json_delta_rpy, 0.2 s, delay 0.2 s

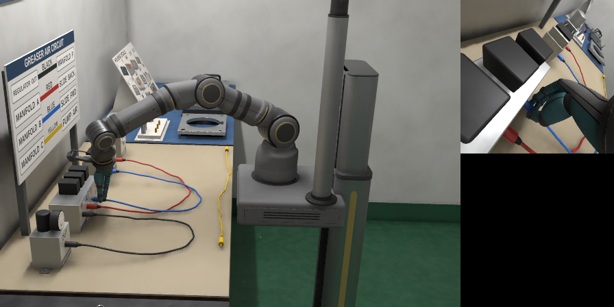R 561 163 869, 6 25 -97, -1 -97 -25, 7, tips 13 29 104, 21 50 105, 7 48 105. Base. Camera 195 1597 1558, 0 -94 -35, -100 -1 3

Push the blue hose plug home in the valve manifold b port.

{"arm": {"position": {"x": 0.7, "y": -0.4, "z": 0.9}, "grip": 0.00}}
